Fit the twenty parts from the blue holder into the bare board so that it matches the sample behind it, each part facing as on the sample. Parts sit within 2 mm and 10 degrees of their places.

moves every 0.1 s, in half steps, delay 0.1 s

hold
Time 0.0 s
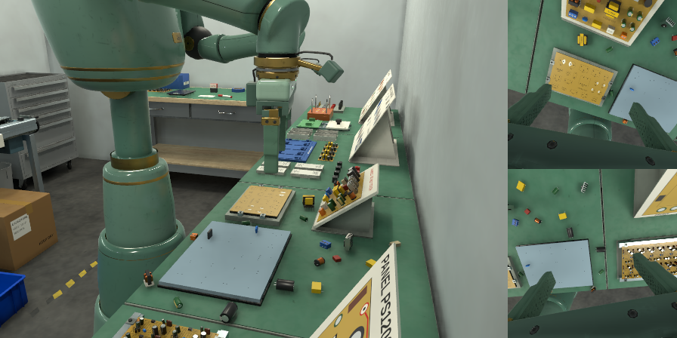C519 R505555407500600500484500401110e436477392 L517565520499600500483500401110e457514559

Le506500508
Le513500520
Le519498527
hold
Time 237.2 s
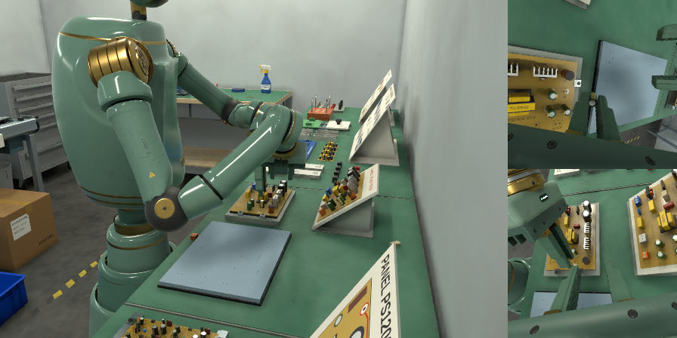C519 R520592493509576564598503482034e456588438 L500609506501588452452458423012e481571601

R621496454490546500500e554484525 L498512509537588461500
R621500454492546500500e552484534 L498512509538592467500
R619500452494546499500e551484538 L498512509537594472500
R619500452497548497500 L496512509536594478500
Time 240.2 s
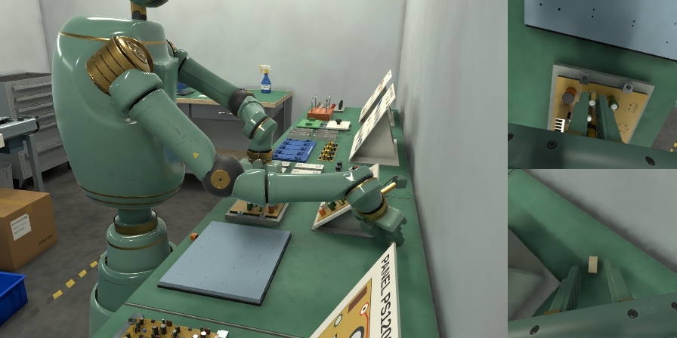C519 R580625471552577537558500418034e479578455 L500621510498600500405498530012e488562580

hold
L500500500
hold
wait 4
R500500500 L498500500500500500515
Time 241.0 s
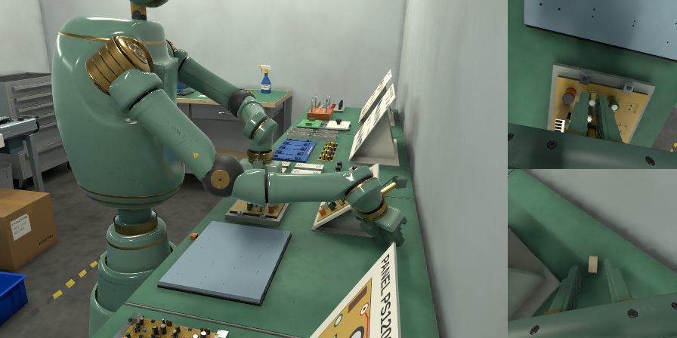C519 R580625471552577537558500418034e479578455 L500621509498600500405498530012e488562580

R502502502 L498500500500500500508
R505502503 L500496500
R505504503 L500492500
R505506503500498500500 L500488500
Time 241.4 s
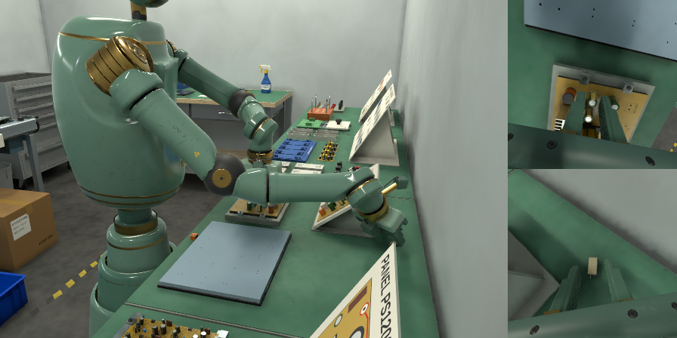C519 R581626471552577537558500418034e480577455 L500621510498600500405498530020e488562580

R505506503 L498486500
R505504503 L498486500
R503506503 L498488500
R503506503 L500490500
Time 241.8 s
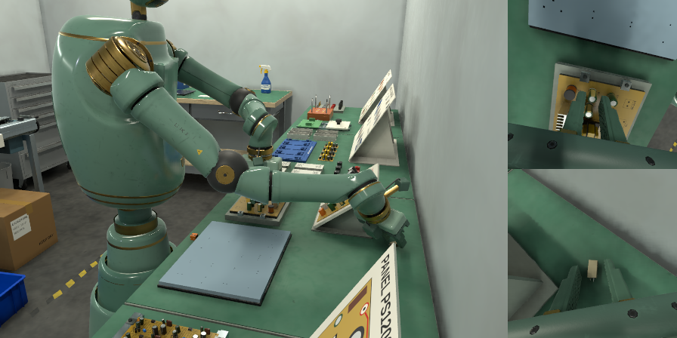C519 R582628472552577538558501419034e482576456 L499618510498600500405498530020e489560581

R505504503
R502504502
hold
hold
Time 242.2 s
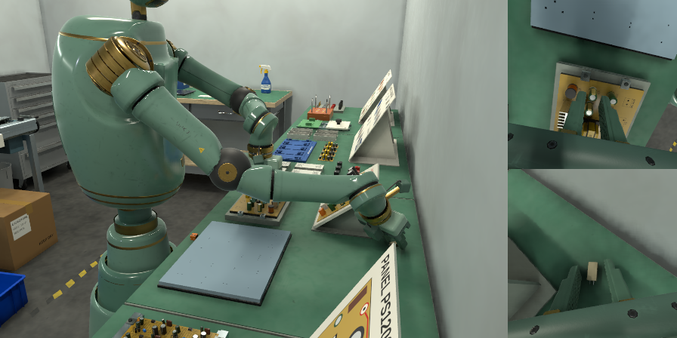C519 R583629472552577538558500419034e483575456 L500618510498600500405498530020e489560581

R500498500
hold
hold
R498498500500500500475
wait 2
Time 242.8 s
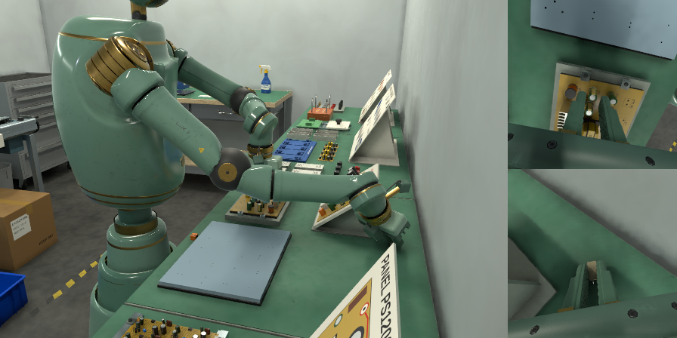C519 R583628472552577538558500419012e483575456 L500618510498600500405498530020e489560581

R500500500
hold
R500500500500500500497
R498500500500500500497
R498500500500500500505
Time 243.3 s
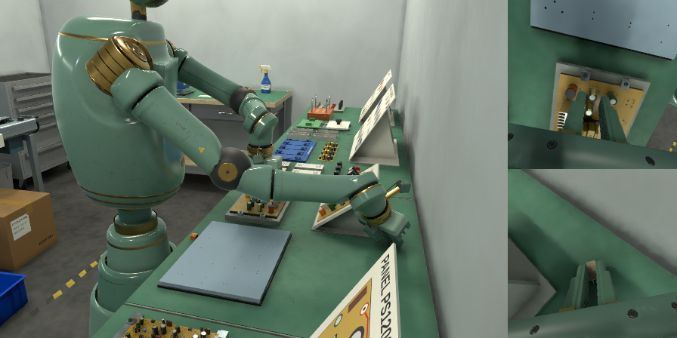C519 R583629472552577538558500419012e483575456 L500618510498600500405498530020e489560581

hold
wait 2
R498492500
R493482497
R476472491
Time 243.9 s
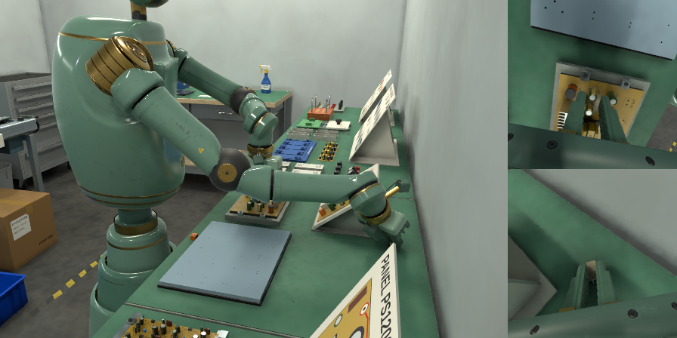C519 R582627472552577538558500419012e482576456 L500618510498600500405498530020e489560581

R449470482
R416480473500500500500
R394492465
R397498467
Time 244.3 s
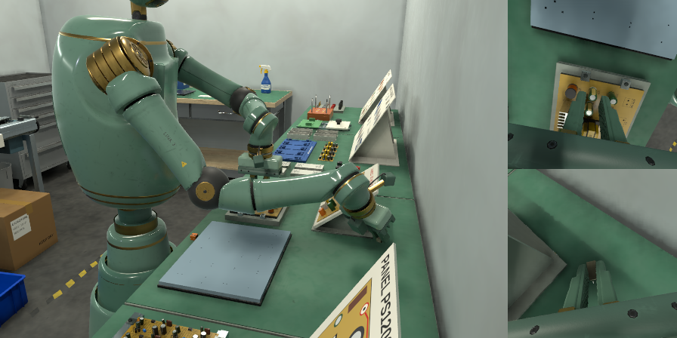C519 R567623467553577537557500418012e466587449 L500618510498600500405498530020e489560581

R414502471
R445512483
R474520493
R493520497
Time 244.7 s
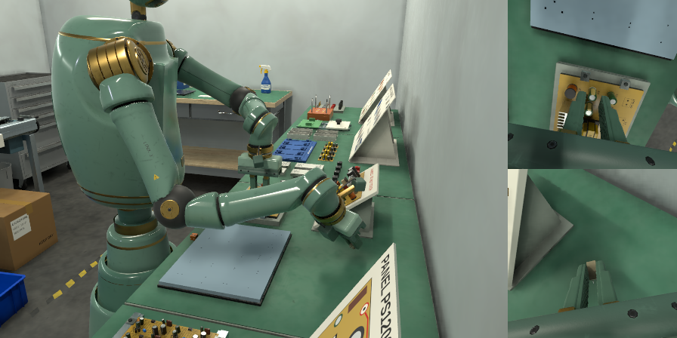C519 R555625462552577537558501418012e454592445 L500618510498600500405498530020e489560581

R500514498
R500506500
hold
hold
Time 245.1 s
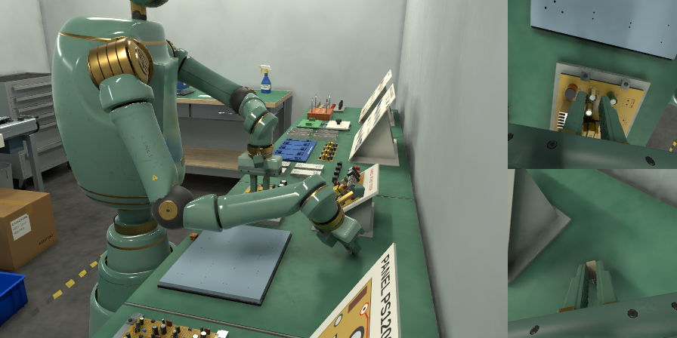C519 R555627462552577537558501418012e454592445 L500618510498600500405498530020e489560581

R498500500
R498502500
R500504500
R500504500
R500504500
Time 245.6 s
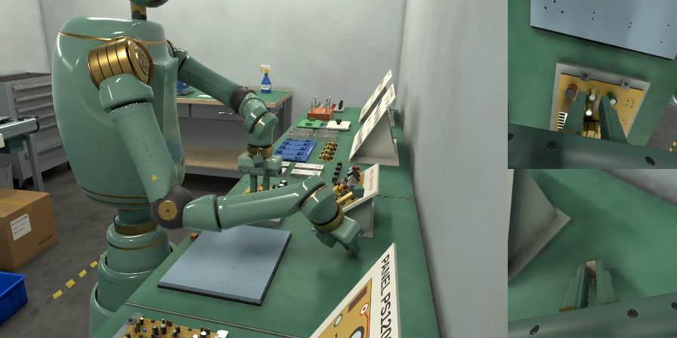C519 R555628462552577537558501418012e454592445 L500618510498600500405498530020e489560581

R498504500
hold
R500502500
R500502500
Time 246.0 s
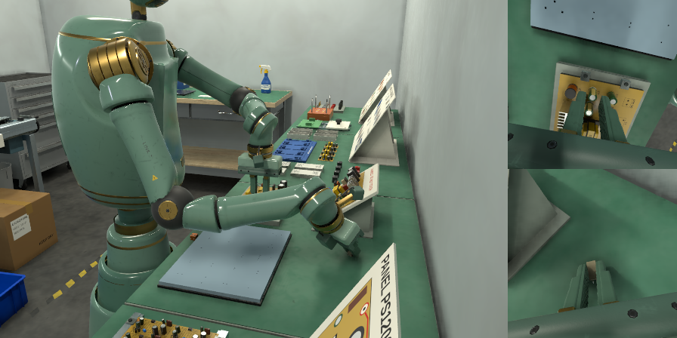C519 R555629462552577537558501418012e454592445 L500618510498600500405498530020e489560581

R500498500
hold
hold
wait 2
R498500500
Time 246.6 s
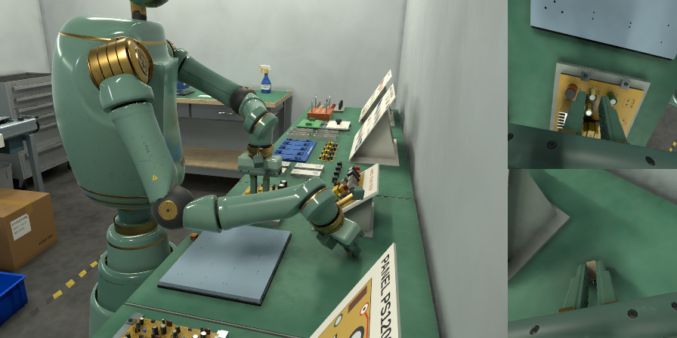C519 R555629462552577537558501418012e454592445 L500618510498600500405498530020e489560581

R498500500500500500517
hold
hold
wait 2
R498492500
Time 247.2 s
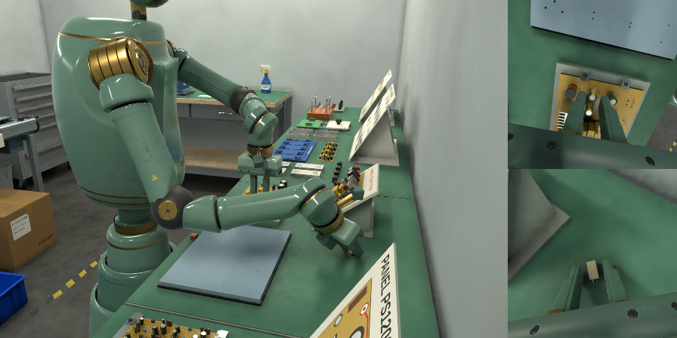C519 R555629462552577537558501418029e454592445 L500618510498600500405498530020e489560581

R496484499498500502500
R493480495490500512500
R491476494481500525500
R493484495468498544500
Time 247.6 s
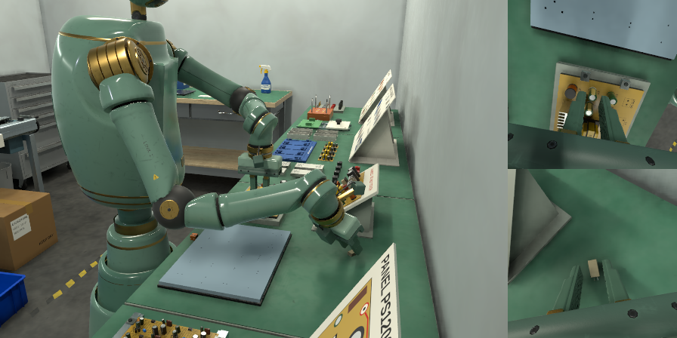C519 R553625461545583532558500418029e457591444 L500618509498600500405498530020e489560581

R493496497458498560500
R495500495456498561500
R495498495462498553500
R495500495475500536500
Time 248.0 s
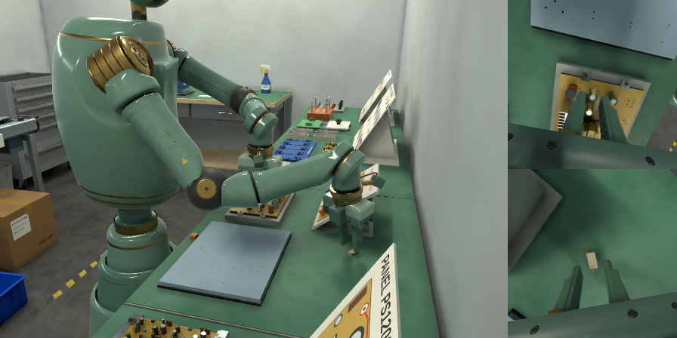C519 R552625461508599507559501419029e476580449 L500618510498600500405498530020e489560581

R498504498485500517500
R498508500
R500506500
hold
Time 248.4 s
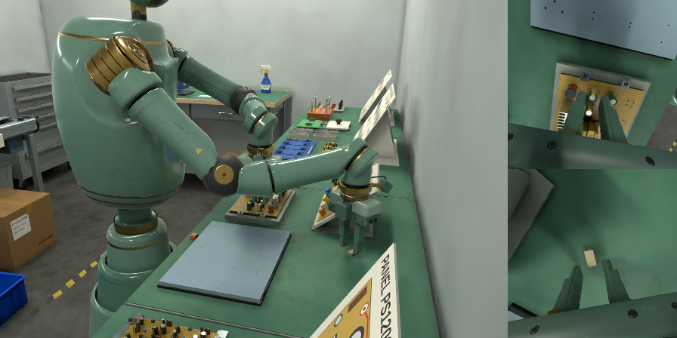C519 R552626460500600500559500419029e480577452 L500618510498600500405498530020e489560581

R500500500
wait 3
R498500500
R498502500
R498506500
R498508498500500502500
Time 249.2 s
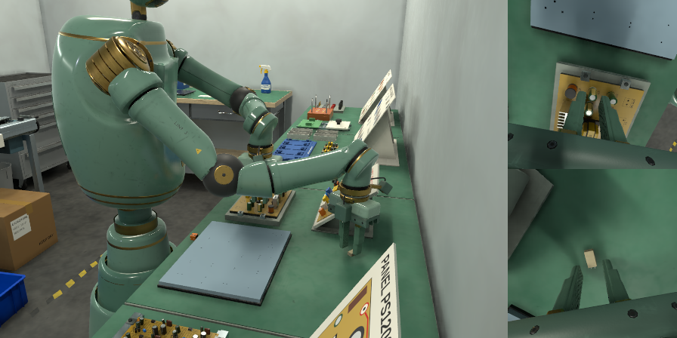C519 R552627460500600500559500419029e480577452 L500618510498600500405498530020e489560581

R498510498
R500510500
R500510502
R500508500
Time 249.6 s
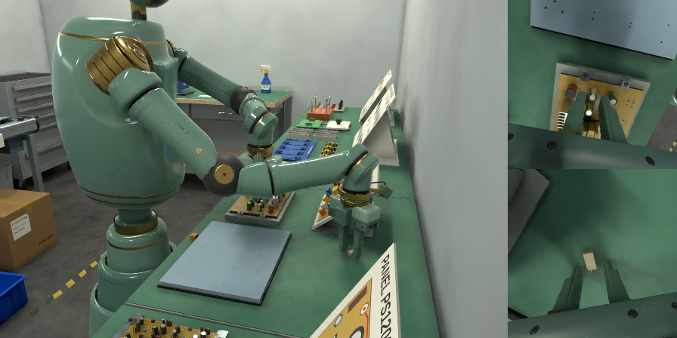C519 R552629460499600500559501419029e480577452 L500618510498600500405498530020e489560581

hold
hold
hold
R498500500500500500480
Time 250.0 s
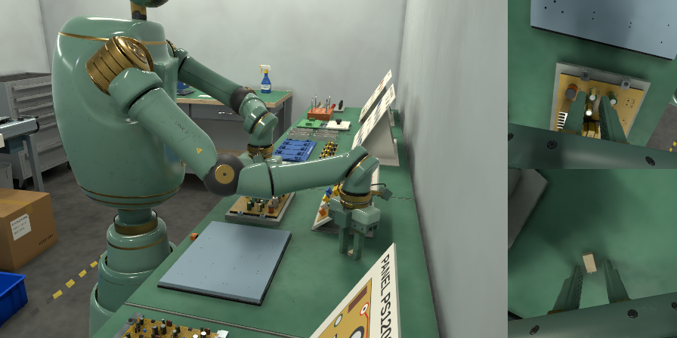C519 R552630460499600500559501419029e480577452 L500618510498600500405498530020e489560581

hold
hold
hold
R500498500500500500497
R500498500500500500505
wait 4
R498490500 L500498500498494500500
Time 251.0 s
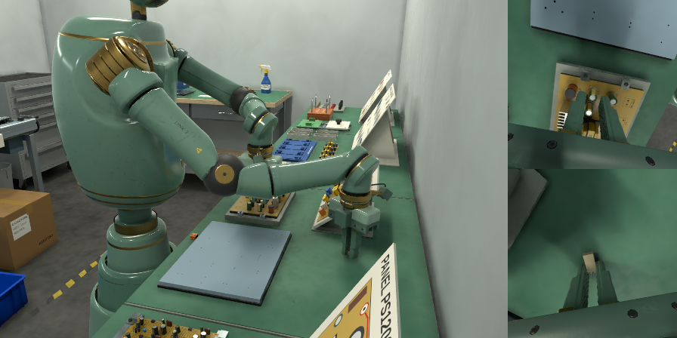C519 R552630460499600500559501419012e480577452 L500618510498600500405498530020e489560581

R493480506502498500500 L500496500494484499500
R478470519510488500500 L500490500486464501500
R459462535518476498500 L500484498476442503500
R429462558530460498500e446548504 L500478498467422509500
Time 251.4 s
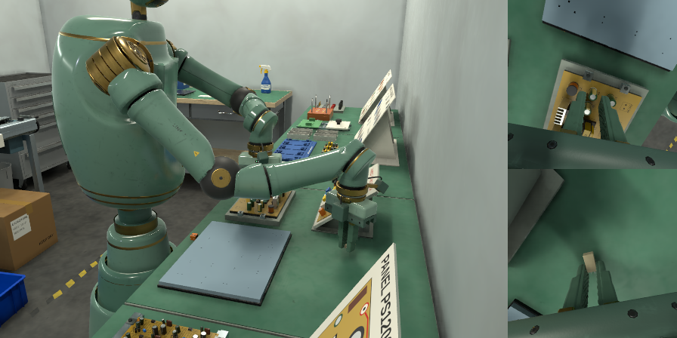C519 R548624464500600507566505425012e476580451 L500616509499600490400499506020e489561586

R406466577542448495500e430554497 L500476498463412516500
R392470589549442490500e418546471 L500474498462408522500
R386468596552438485500 L501474496461408529500
R382466599553438480500 L501472496460410535500
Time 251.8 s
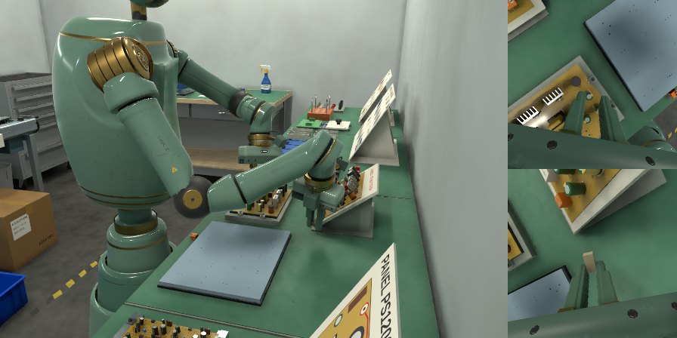C519 R527617481500593538590516460012e459591448 L500611509499593464418479446020e485566599

R386466596552442477500e407542514 L502472498460414541500
R396468586549450473500e411538531 L502472500459418548500
R411472572542460475500e420530538 L502474500461424549500
R441480547529474482500 L502476500467438546500
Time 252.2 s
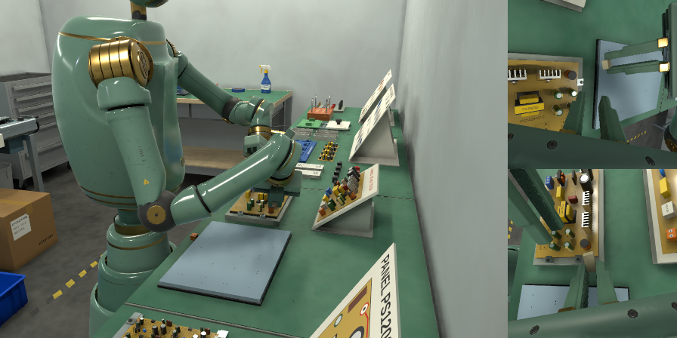C519 R506611498498575566600505498012e441598453 L501605508501579439474442423020e477574609

R469490525516486490500 L502482498473454538500
R488496511507494496500 L501494494483474524500
L500502492492488510500
L499504494
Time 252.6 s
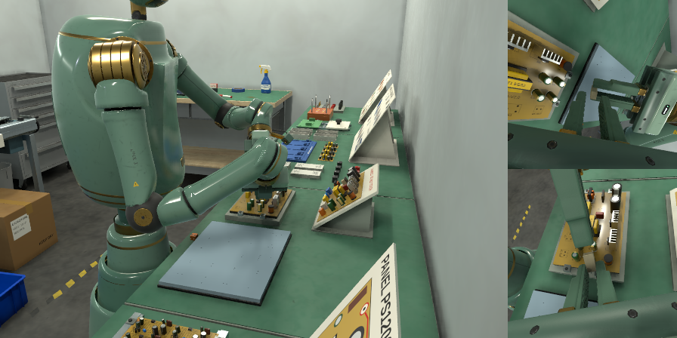C519 R502609502497570571600500504012e437599455 L501603507501571430503430429020e472578611

R498500500 L499502496
L500502498
hold
hold
hold
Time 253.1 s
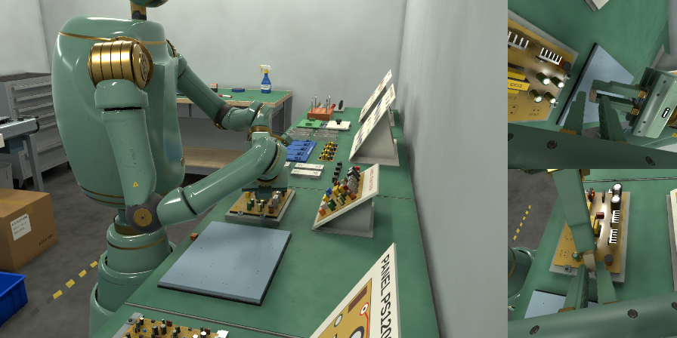C519 R502609502497570571600500504012e437599455 L501604507501571429503429429020e472578611

L498500498
L497502497
L499504494
L498506492
L498506492
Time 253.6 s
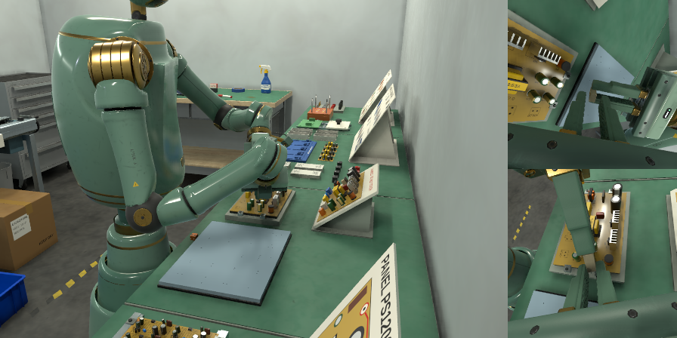C519 R502609502497570571600500504012e437599455 L501605506501571430503430429020e472579610

L498506492
L500506492
L500508492
L498508492
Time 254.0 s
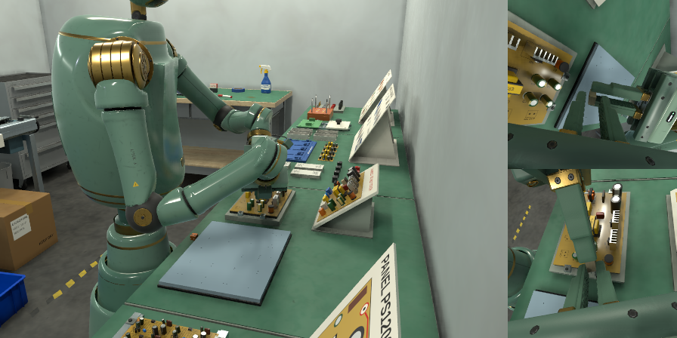C519 R502609502497570571600500504012e437599455 L501606504501571430503430429020e472579608

L498508492
L501504494
hold
hold
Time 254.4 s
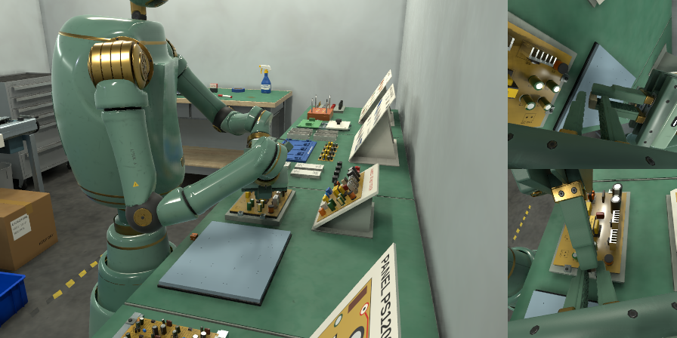C519 R502609502497570571600500504012e437599455 L501607503501571430503430429020e471580607

hold
hold
L498500500500500500480
hold
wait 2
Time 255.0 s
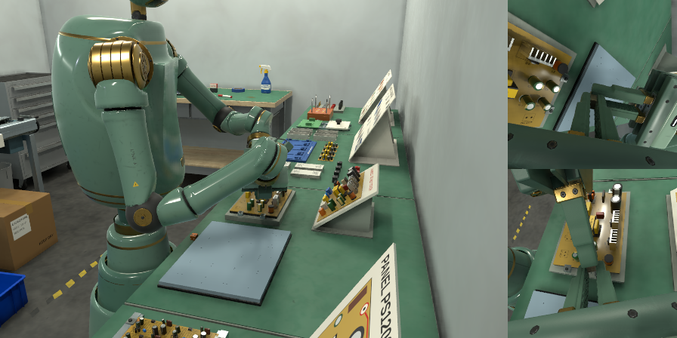C519 R502609502497570571600500504012e437599455 L501607503501571429504429429008e471580607

hold
hold
R500498500500500500514
R500498500500500500509
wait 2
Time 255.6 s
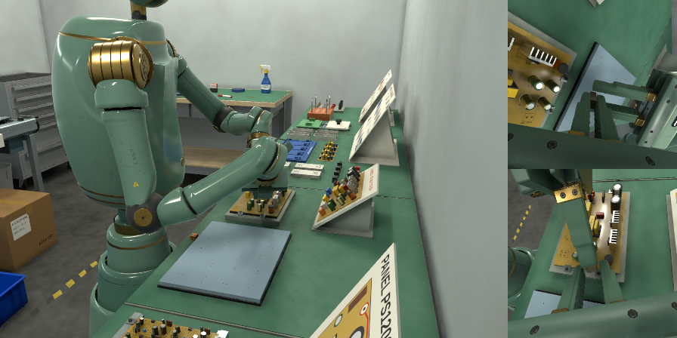C519 R502609502497570571600500504021e437599455 L501607503501571430503430429008e471580607

R500498498 L500498502
R499496494 L501496504
R501494477494500499500 L500494510505506493500
R504492452482500500500 L503494522511516483500
R507492417467500499500e526472419 L505496534519532473500e521476512
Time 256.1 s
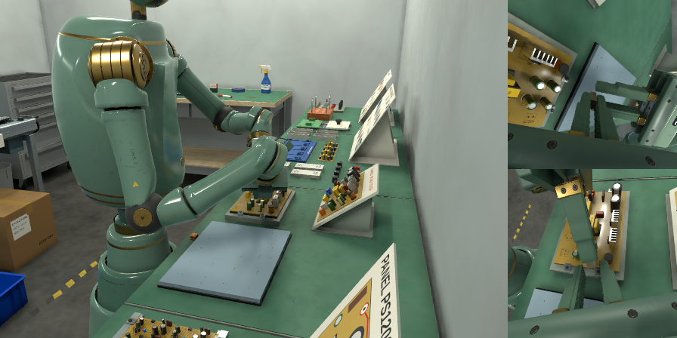C519 R502609498497573569600500504021e439598449 L501607504502572431499431428008e473578608

R510496383453498498500e530448383 L510500545529550463500
R513498358442498498500 L511504551534564456500
R514496346436500497500e527410367 L512506555537572455500
R511494352438500497500 L513506559538576459500
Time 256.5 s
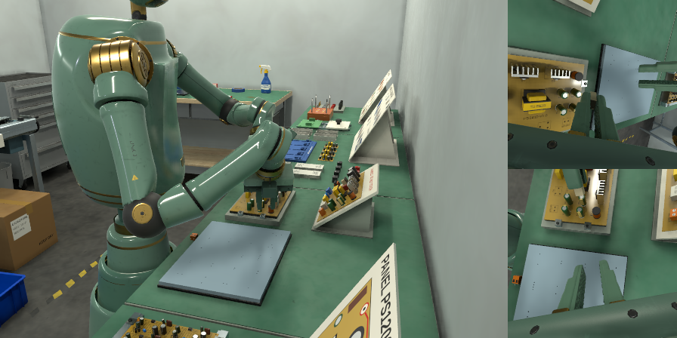C519 R505608473498592539600500505021e444584423 L503607514500584446454452425008e479570611

R510492367444500498500 L515504560539578463500
R507494400459500499500e510436443 L513504559538582469500
R505496440473500500500 L513502559537584474500
R502498473487500499500 L513502559537586480500
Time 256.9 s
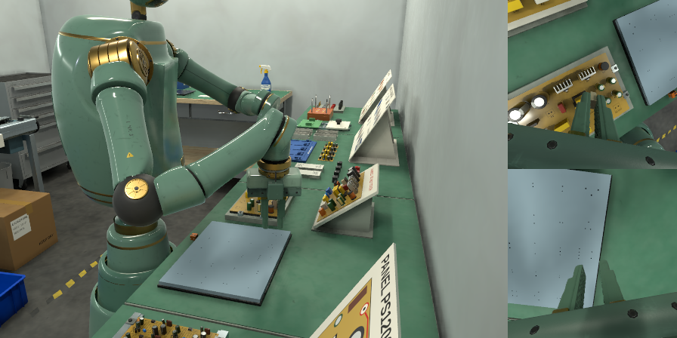C519 R507607448500600504600500505021e446571410 L506608526499595470410486458008e486561611

R500498492496500499500 L513504561538586486500e518470490
L512512555533578491500
L509526543528564496500
L506540529520544498500
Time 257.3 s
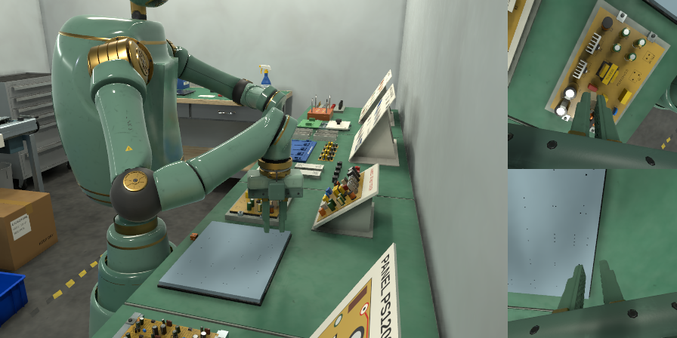C519 R507607446500600500600500505021e446571410 L508610538498600494401499514008e488557609

L503546516510524500500
L502540508504510499500
L500526502
L500512500
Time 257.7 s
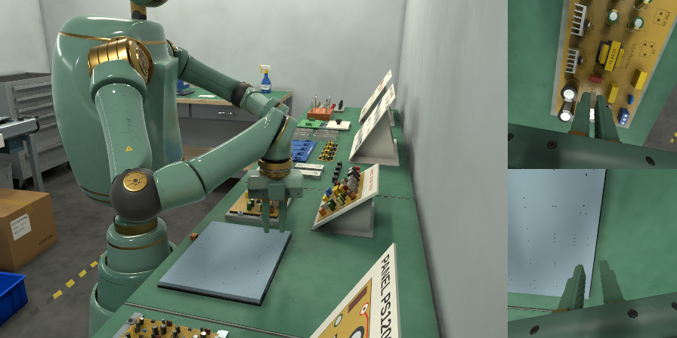C519 R507607446500600501600500505021e446571410 L509618541497600502405497530008e487560608

L498506500
hold
hold
hold
